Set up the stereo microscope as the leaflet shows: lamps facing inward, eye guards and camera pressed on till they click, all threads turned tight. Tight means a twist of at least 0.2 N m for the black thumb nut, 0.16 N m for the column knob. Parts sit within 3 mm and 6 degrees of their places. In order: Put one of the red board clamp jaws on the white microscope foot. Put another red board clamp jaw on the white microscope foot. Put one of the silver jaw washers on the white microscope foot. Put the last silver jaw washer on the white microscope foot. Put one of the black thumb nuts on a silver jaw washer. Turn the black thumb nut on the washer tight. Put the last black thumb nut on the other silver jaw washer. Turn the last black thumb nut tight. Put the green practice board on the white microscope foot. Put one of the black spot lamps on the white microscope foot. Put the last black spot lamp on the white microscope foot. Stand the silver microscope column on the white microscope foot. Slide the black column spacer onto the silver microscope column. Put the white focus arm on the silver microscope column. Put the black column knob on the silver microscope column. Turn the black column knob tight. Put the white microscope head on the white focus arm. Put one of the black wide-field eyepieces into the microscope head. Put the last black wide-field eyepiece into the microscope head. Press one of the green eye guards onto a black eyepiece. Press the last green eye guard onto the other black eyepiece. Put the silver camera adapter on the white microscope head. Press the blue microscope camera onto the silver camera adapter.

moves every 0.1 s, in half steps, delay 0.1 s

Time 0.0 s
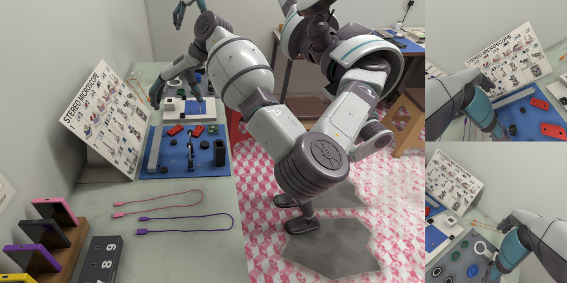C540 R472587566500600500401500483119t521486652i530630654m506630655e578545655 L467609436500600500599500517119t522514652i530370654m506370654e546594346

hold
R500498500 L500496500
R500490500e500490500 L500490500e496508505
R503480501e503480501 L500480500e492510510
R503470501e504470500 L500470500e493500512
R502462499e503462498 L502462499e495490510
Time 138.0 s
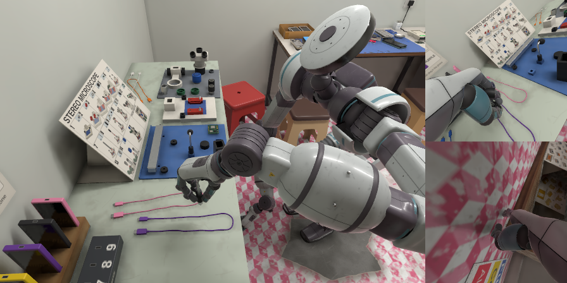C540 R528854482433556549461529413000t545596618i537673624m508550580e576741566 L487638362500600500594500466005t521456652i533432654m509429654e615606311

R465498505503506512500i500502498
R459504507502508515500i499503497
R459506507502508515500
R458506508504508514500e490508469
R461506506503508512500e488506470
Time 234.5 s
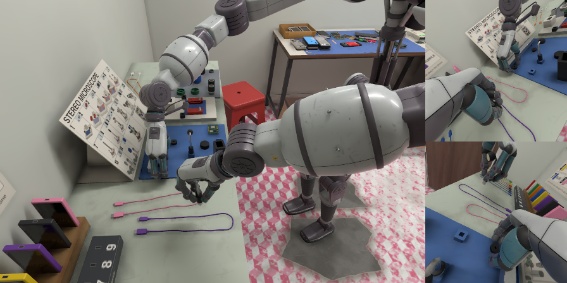C540 R451659408500600500494500400033t522531653i533585655m509585654e514565516 L487638362500600500594500466005t521456652i534433654m509429654e609531328

Rt500502500i500497500m500498500
Rt500505500i500494500m500495500
Rt500505500
Rt500505500i500493500m500495500
Rt500505500i500493500m500495500
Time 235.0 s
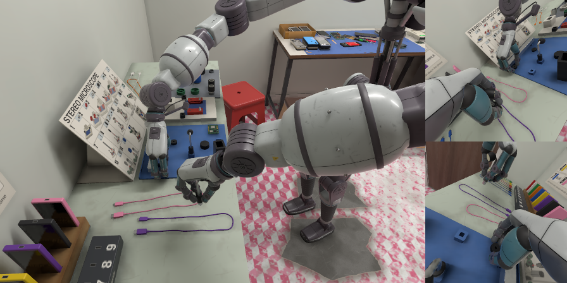C540 R451659408500600500494500400023t522536654i533578655m509580654e514564516 L487638362500600500594500466005t521456652i534433654m509429654e609531328

Rt500505500i500493500m500495500
Rt500500499i500498499m500495500
Rt500502499i500496499m500499500
Rt501509498i499494498m500498499
Rt501516497i499491498m500496498
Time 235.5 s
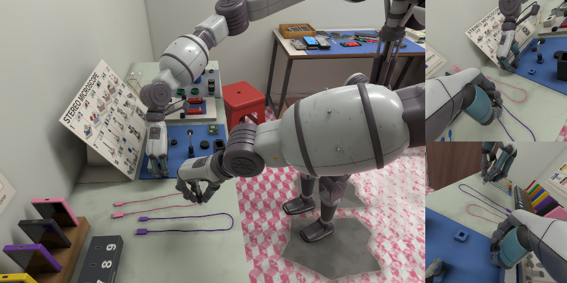C540 R451659408500600500494500400018t521537653i534575655m509575655e514564516 L487638362500600500594500466005t521456652i534433654m509429654e609531328

Rt502520495i498489497m499493497
R500494500
R500484500i498488496
R498468501500490500500m500493497
R498456504500480500500
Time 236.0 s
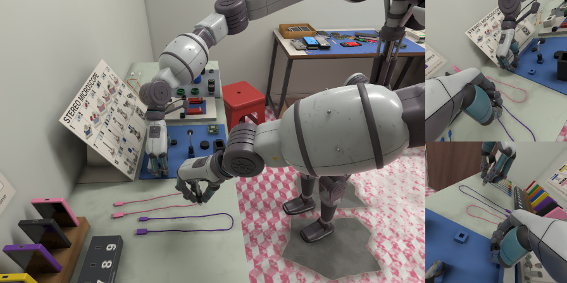C540 R452657408500600500495500400016t521539653i534575656m508575654e514564517 L487638362500600500594500466005t521456652i534433654m509429654e609531328

R501444509500472500500
R505434516502464499500e493470500
R507430526502460499500e490466506
R511434536501460497500e490468514
R516444547501462497500
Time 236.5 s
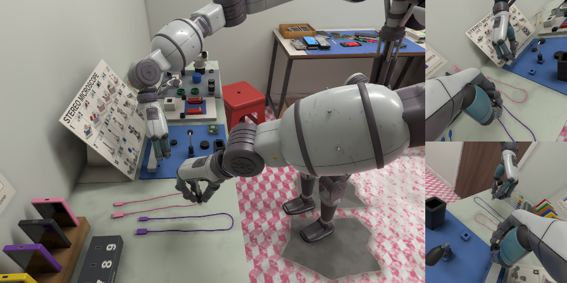C540 R453639413499600500528500404016t521538654i534575655m509575654e511556520 L487638361500600500594500466005t521456652i534433654m509429654e609531328

R516448554501462497500
R518458562502460499500
R523470566502460499500
R523478569501460497500
R522482571502460496500e495486534
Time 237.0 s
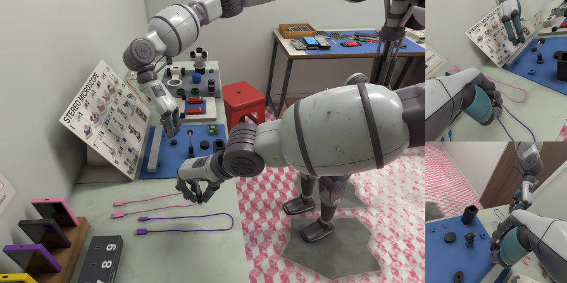C540 R458629427499600500557501418016t521538654i534575655m509575654e509552529 L487638362500600500594500466005t521456652i534433654m509429654e609531328

R523490573503460498500e497486533
R523494573502462499500e499490536
R525500572501460497500e501496535
R524504575502460496500e500498533
R524510575503460498500t504518495e500500533
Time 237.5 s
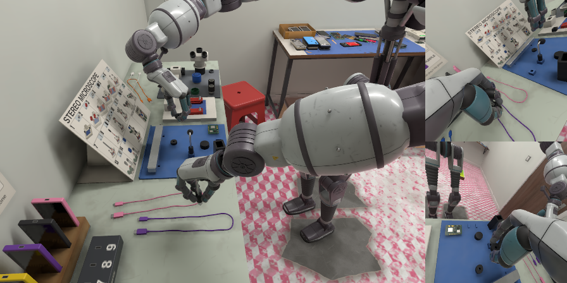C540 R465628448499600499585500447016t521538654i534575655m509575654e509550541 L487638362500600500594500466005t521456652i534433654m509429654e609532328

R523510573502462499500e503496534
R523512573502462499500e503498534
R525516572502460499500e503500531
R525522572503460498500e502502532
R524518570503460498500e503498534
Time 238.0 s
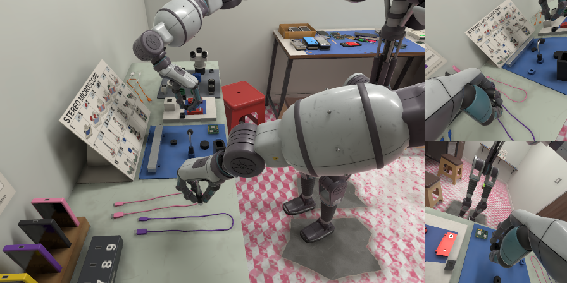C540 R471631465499600499597501477016t522538654i534575655m509575654e509550550 L487639362500600500594500466005t521456652i534433654m509429654e609531328

R522522571502460499500e505500535
R524524570502460499500e508500535 Lt505476491
R524526570502462499500e507500533
R524532568502462499500
R519530559502466499500
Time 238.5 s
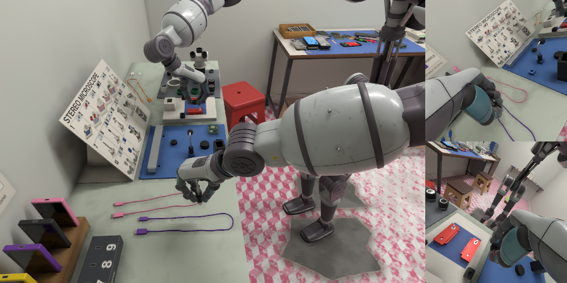C540 R477638486499600499599501516016t522538654i534575655m509575654e511550562 L487638362500600500594500466005t521456652i534433654m509429654e609531328

R514526548503470501500
R512524533503478501500
R508522521502484499500
R503514512502490499500
R502510506500494500500
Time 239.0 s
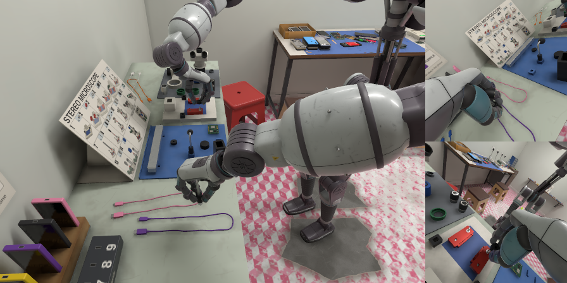C540 R480643494500600500594500534016t522538654i534575655m509575654e512551566 L487638362500600500594500466005t521456652i534433654m509429654e609531328

hold
hold
hold
R500506500
R500512500
R501512502
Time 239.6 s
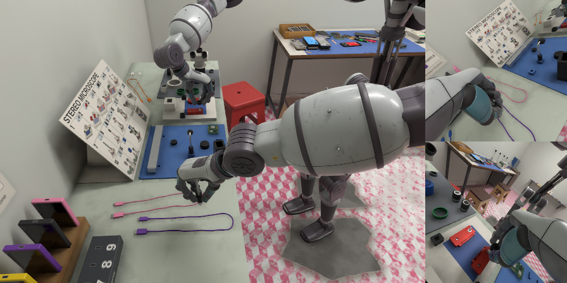C540 R480644494499600500594501535016t522538654i534575655m509575654e513552566 L487638362500600500594500466005t521456652i534433654m509429654e609531328

R500506500
R500508500
R500512500e498500494
R500514500
R500512500
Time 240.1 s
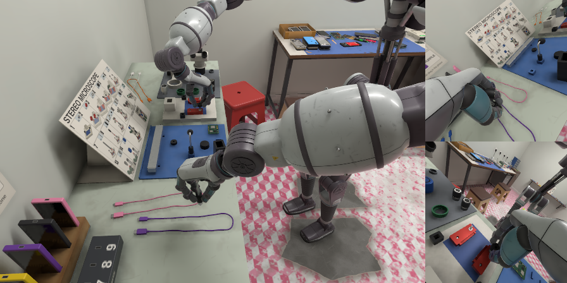C540 R480648494500600500594500535016t522538654i534575655m509575654e513553565 L487638362500600500594500466005t521456652i534433654m509429654e609531328

R502514499
R500512500
R500506500
hold
hold
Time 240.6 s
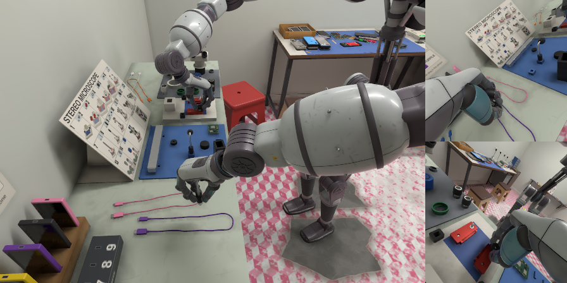C540 R480650494500600500594501535016t522538654i534574655m509574654e513554564 L487638362500600500594500466005t521456652i534433654m509429654e609531328

hold
R500502500500512500500
R498502501500528500500t502517495m500495498
R498502501500556500500t502516495i498490496e512508533
R499502503500584500500t502515496i498490497
R499502503497598499500m500496498e527510575
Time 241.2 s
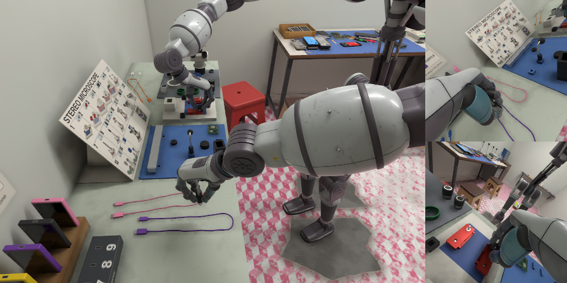C540 R480650494499600500599501515016t521538654i534574655m509575654e514555567 L487638362500600500594500466005t521456652i534433654m509429654e609531328

R499502503497602499500
R499502503497602499500e538502592
R498502501497600499500i498491497
R500502500497600502500e545492597
R501502502497600502500
